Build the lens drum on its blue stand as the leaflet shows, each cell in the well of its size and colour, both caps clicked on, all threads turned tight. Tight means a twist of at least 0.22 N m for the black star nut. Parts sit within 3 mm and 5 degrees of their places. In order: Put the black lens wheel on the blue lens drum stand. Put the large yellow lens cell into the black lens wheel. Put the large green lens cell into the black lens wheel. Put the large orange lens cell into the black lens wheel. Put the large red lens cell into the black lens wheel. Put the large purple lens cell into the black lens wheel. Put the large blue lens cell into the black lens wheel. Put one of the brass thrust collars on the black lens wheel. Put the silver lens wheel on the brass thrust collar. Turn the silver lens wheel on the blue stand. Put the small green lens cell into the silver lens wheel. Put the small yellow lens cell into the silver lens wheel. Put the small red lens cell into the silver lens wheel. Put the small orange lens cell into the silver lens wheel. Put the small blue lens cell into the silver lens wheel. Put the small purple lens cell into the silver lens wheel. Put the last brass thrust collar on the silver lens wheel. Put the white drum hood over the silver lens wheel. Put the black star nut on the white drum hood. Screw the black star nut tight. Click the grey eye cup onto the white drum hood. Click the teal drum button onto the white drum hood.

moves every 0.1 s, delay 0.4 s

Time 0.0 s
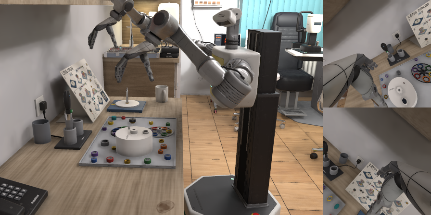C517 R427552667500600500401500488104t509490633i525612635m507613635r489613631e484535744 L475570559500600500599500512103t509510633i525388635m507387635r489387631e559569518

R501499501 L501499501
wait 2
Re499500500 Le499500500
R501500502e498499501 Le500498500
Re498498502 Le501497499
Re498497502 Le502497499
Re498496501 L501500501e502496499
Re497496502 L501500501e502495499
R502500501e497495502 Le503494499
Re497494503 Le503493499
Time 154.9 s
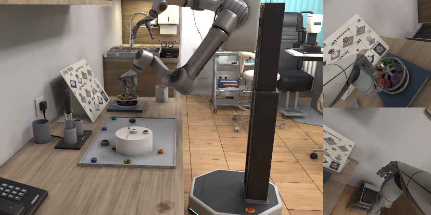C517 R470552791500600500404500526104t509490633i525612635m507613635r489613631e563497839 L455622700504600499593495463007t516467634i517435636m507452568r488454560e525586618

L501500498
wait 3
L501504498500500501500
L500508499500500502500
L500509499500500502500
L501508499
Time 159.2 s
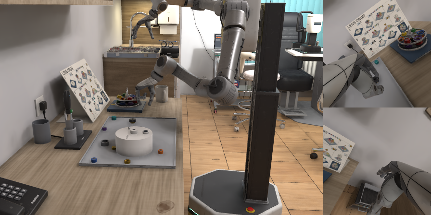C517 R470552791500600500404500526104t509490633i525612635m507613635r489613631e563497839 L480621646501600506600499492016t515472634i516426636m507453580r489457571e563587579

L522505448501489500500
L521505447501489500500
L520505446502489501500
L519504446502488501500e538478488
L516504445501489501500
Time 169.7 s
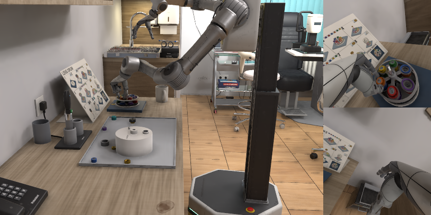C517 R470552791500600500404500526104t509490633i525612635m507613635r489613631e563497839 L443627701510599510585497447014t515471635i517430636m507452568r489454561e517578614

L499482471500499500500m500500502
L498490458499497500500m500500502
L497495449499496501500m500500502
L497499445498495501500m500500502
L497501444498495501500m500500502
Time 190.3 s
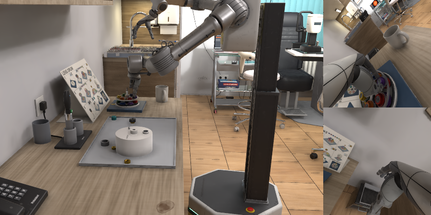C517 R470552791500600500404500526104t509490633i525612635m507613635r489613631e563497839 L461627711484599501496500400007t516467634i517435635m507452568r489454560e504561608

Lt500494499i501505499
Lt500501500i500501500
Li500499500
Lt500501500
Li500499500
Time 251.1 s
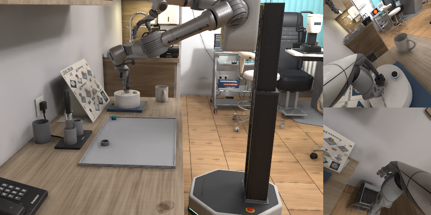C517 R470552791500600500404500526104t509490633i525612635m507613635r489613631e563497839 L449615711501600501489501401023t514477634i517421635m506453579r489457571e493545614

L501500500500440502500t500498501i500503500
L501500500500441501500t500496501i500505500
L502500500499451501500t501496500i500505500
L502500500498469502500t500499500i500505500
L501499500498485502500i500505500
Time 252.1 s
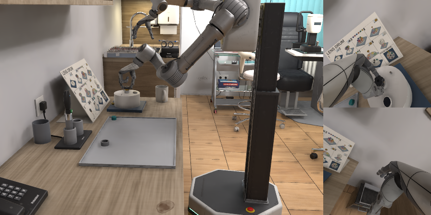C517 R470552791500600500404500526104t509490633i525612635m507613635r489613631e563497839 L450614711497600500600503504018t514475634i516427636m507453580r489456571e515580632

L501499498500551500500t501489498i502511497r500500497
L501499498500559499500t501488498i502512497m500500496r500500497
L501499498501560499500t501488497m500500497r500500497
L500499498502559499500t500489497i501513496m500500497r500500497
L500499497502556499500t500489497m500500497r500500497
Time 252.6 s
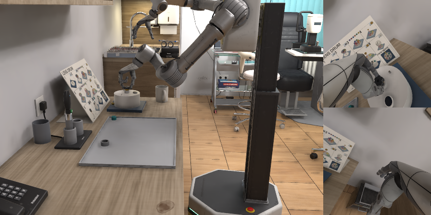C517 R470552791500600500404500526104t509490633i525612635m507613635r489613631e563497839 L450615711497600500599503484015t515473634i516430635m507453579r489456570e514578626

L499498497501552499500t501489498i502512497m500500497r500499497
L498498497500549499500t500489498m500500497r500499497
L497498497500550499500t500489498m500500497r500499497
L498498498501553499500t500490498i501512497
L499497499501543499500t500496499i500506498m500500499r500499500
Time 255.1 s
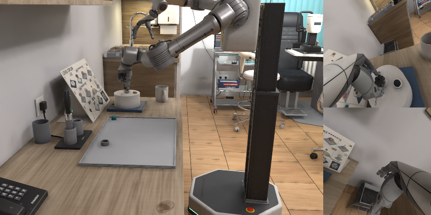C517 R470552791500600500404500526104t509490633i525612635m507613635r489613631e563497839 L449615711500600502543502409024t514477634i516421635m507453580r489457571e502558609

L501499499499473502500t500501500i500505500
L501499498499488501500i500505500
L501500498499495500500i500505500
L501499499499499500500i500505500
L501499499499503501500t500496500i500504499
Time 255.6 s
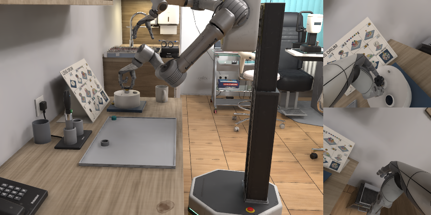C517 R470552791500600500404500526104t509490633i525612635m507613635r489613631e563497839 L450615711498600502600502493019t514474634i516425635m507453580r489457571e514579628

L501499499500517500500t500491499i501508498m500500497r500499498
L501500499500538500500t501487497i502512496m500500496r500500497
L501499498500553500500t501489497r500500497e480473451
L501499497501559500500t501488497i502513496m500500497r500500497
L501498497501559499500t501488498m500500497r500500497
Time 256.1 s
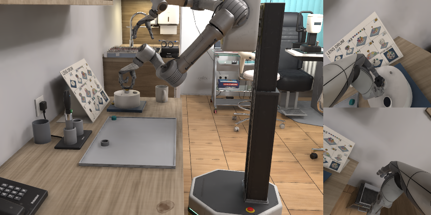C517 R469552791500600500404500526104t509490633i525612635m507613635r489613631e563497839 L450615711497600500600503502018t514476634i516429636m507453580r489457571e515579631

L500498498501558499500t501489498m500500497r500500497
L499498497501556499500t500489498m500500497r500499497
L498498497501551499500t500489498m500500497r500499497
L497498497501548499500t500489498m500500497r500499497e478466526
L497498497500550499500t500489498m500500497
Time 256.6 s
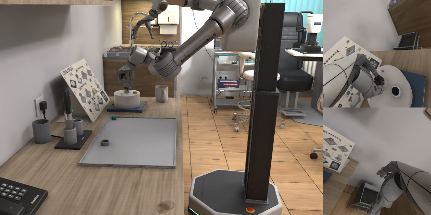C517 R470552791500600500404500526104t509490633i525612635m507613635r489613631e563497839 L450615711497600501567502426014t515472633i516430635m507453575r489456566e505565611

L498498498501552499500t500491498i501512497r500499499
L499497499501539499500t500497499i501506499m500500501
L499497500501518499500t500501500i501501500r500500501
L499498499500505499500t500502500r500501501
Li500501499
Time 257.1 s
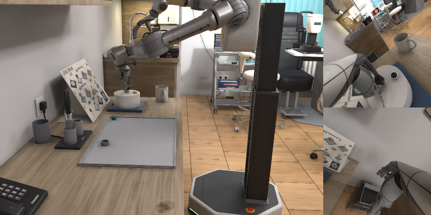C517 R470552791500600500404500526104t509490633i525612635m507613635r489613631e563497839 L450615711500600502481501402013t515471634i516429635m507453570r489455562e492544617

Lt500502500i500501499
Lt500503500i500500499
Lt499505500i499495500m500500502r500500502
Lt499503500i499494500m500500505r500501505
Lm499500507r500501506
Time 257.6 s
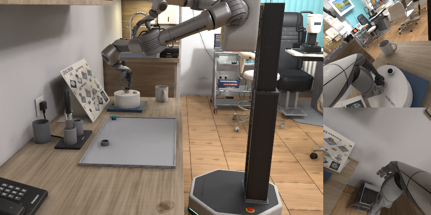C517 R469552791500600500404500526104t509490633i525612635m507613635r489613631e563497839 L450615711502600503448504415016t515473634i517427636m507453571r489455562e490543628

L501499499500485501500i500499500m499500506r500501506
L501499498499464501500
L502500496500451500500m500500502r500500502
L503499497501450500500r500500501e514516461
L504499499502451500500e521532473
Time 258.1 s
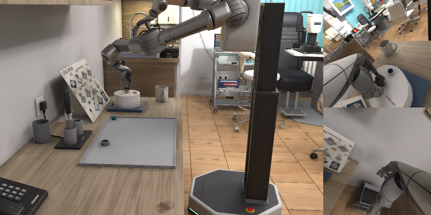C517 R469552791500600500404500526104t509490633i525612635m507613635r489613631e563497839 L450615711502600503448504415023t514477634i516422635m507453574r489456566e490543628

L504499501502450501500e528547486
L503500501501448501500
L502500501501444501500
L502500500500441502500
L502500500500440502500t501496500i500504500
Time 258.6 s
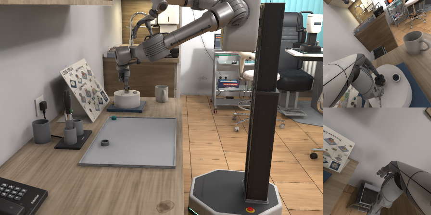C517 R470552791500600500404500526104t509490633i525612635m507613635r489613631e563497839 L449615711500600501521501402023t514477634i516421635m507453579r489457571e496549610

L501500500499442502500i500505500e521532554
L501500500499458502500t501496500i500505500
L501499500499477502500t500502500i500505500
L501499498499490501500i500505500
L501499498499496500500i500505500
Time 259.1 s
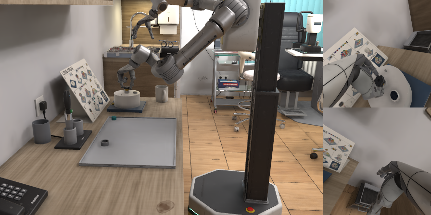C517 R470552791500600500404500526104t509490633i525612635m507613635r489613631e563497839 L450615711499600502593502464022t514476634i516422635m507453580r489457571e511574620

L501500498499500500500i500505500
L501500499499504500500t500497500i500503499
L501500499500521500500t501492499i501507498m500500499r500499498
L501499499500542500500t501488498i502511497m500500496r500500497e485482459
L501499498500556500500t501488498i502512497r500500497
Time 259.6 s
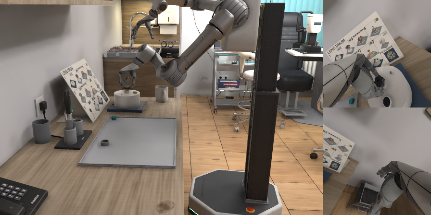C517 R469552791500600500404500526104t509490633i525612635m507613635r489613631e563497839 L450615711497600501600503505019t514476634i517429636m507453580r489457571e515579632

L501499498501560500500t501488497i502513496m500500497r500500497
L501498498502559499500t501489497i501513496m500500497r500500497
L500498498502558499500t501489497m500500497r500500497
L500498497501554499500t500489498m500500497r500499497
L499498496501549499500t501489498m500500497r500499497
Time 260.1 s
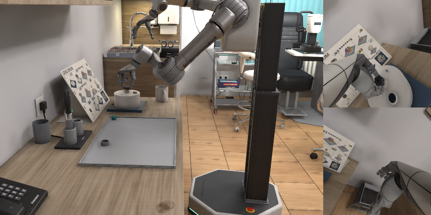C517 R470552791500600500404500526104t509490633i525612635m507613635r489613631e563497839 L450615711497600500590503456014t515473634i517431635m507453576r489457568e510573618

L498498497500547499500t501489498m500500497r500499497
L497498498500550499500t500490498m500500497
L498497499501551499500t500493498i501511497r500499499
L499497499501536499500t500497499i500505499m500500501r500500501
L499497499500517499500t500501500i500501500
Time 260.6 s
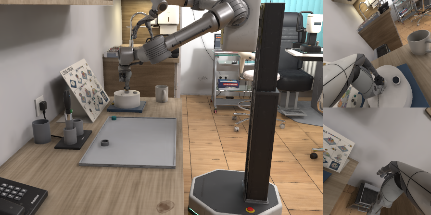C517 R470552791500600500404500526104t509490633i525612635m507613635r489613631e563497839 L450615712499600502513502401013t515472634i516430635m507453572r489456563e495547610

Li501500500
L500498499t500501500i501500499
Lt500501500i500501499
Lt500503500i500499499
Lt499505500i499495500m500500503r500501502
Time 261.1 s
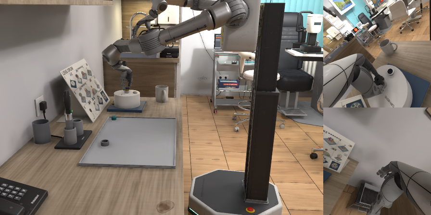C517 R469552791500600500404500526104t509490633i525612635m507613635r489613631e563497839 L450615711502600503449503414015t515472633i516428636m507453570r489455562e490542627

Li499494500m500500506r500501505
L501499499500490500500i500496500m500500507r500501506
L501499498500470501500i500499500m500500505r500500505
L501500496500454501500i500501500m500500503r500500504
L503499497501450500500m500500502e512512458
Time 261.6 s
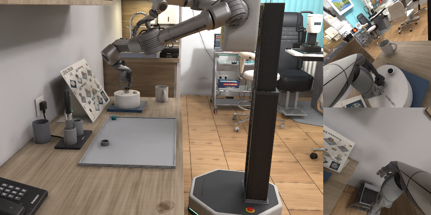C517 R470552791500600500404500526104t509490633i525612635m507613635r489613631e563497839 L450615711502600502448503415020t514475633i517424635m507453572r489455563e489542628

L504499499502451500500e519528469
L504499501502450501500e526544481
L503500501501449501500e531553495
L502500501501446501500
L501500500500443502500
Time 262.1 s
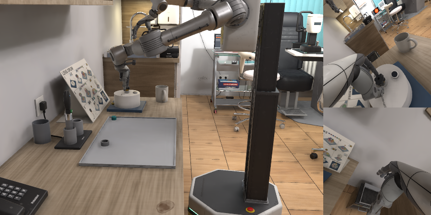C517 R470552791500600500404500526104t509490633i525612635m507613635r489613631e563497839 L449615711501600501499501400024t514477633i516421635m507453579r490456571e493543613

L501499500500440502500t500499500i500502500
L501499500500440502500t500497501i500504500e523535552
L502500499499450502500i500504500
L502499499498469502500t501496500i500504500
L501500499498486501500t501495500i500504500
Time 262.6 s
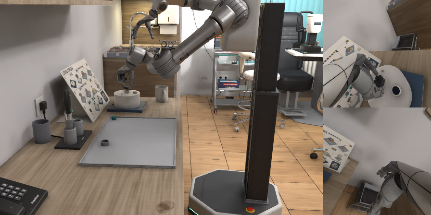C517 R470552791500600500404500526104t509490633i525612635m507613635r489613631e563497839 L450615711499600502580501439024t514477633i516421635m507453580r489456571e507568613

L500499499499494501500t501495500i500504500
L500499498t500499500i500504500
L501499498500501500500t500501500i500505500
L501500499500514500500t500497500i500501500
L500500499500535500500t501491498i501505498m500500499r500500499e488486465
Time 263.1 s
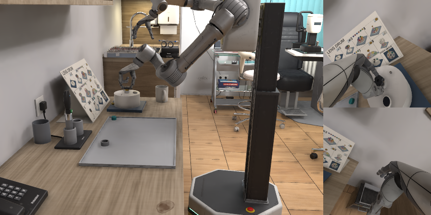C517 R470552791500600500404500526104t509490633i525612635m507613635r489613631e563497839 L450615711497600500600503505017t515473634i516426635m507453580r489456571e514579632

L500499498500552500500t501486497i501510497m500500497r500500497
L501499497501559500500t502485496i502512496m500500496
L500498498501560499500t501486496r500500497
L500498498501558499500t501487497m500500497r500500497e465443473
L499498498502555499500t501487497m500500497r500500497
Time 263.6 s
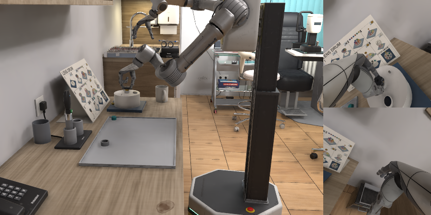C517 R470552791500600500404500526104t509490633i525612635m507613635r489613631e563497839 L450615711497600500600503495016t515473635i516429636m507453580r489456571e513577626

L499497497502551499500t501487497i501511497m500500497r500500497e467443506
L498497497501548499500t501487497m500500497r500499497
L498497498500548500500t501488497m500500497r500499497
L498497499500551500500t500489497m500500497r500499497
L499497500501546499500t500494499i501508499m500500499r500500499
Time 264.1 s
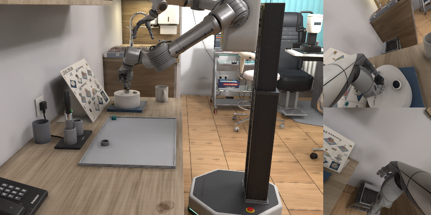C517 R470552791500600500404500526104t509490633i525612635m507613635r489613631e563497839 L450616711499600501539502408013t515471634i517430635m507453574r490456566e499553609

L499496500501528498500t500499500i500502500m500500501r500500501
Lt500501500i500501500m500500502r500501502
L500497500500502500500t500501500i500500499
Lt500501500i500500499
Lt500501500
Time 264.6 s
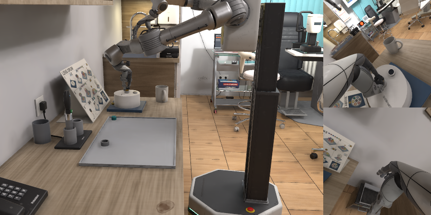C517 R470552791500600500404500526104t509490633i525612635m507613635r489613631e563497839 L450616711500600502462502407012t515470634i516428635m507453570r489455562e490542624

Lt499504500i500497500
L501499499i500496500
Li500497500
L501499498500499500500t500502500m500500504r500500504
L501499498500485500500m500500506r500500506
